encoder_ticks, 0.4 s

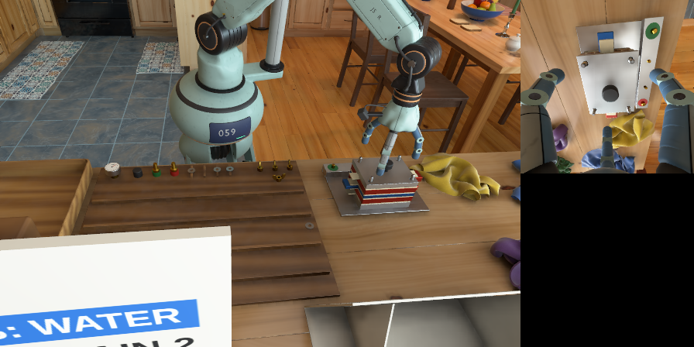R joints -29 35 84 -4 54 -100, 487 275 156, 0 1 -100, -65 76 1, 134, tips 0 -75 147, 65 37 148, -65 37 148. Torso joints 279. Base. Camera 1040 -329 681, -70 32 -63, 38 92 5
1721,2446,3004,2003,2666,915,134,0,-75,147,65,37,148,-65,37,148,279,0,0,2048

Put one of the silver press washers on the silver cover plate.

1794,2416,3051,2015,2647,1065,104,0,-63,147,49,29,147,-49,29,147,279,0,0,2048
